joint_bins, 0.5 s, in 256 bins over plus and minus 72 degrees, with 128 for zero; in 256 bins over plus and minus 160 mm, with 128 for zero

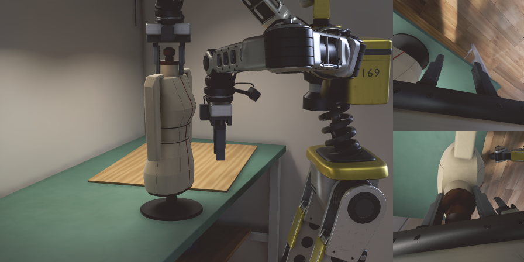R joints 140 -1 -130 78 -31 75 147, 435 14 379, 0 0 -100, -100 9 0, 49. L joints 103 59 -107 133 -89 81 -107, 320 200 206, 0 0 -100, 0 100 0, 52. Torso joints 454. Base. Camera 428 1486 524, -4 -98 -20, -100 4 0

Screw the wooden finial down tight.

128 128 127 128 129 127 131 168 128 128 128 128 128 128 128 121 128 128 128 128
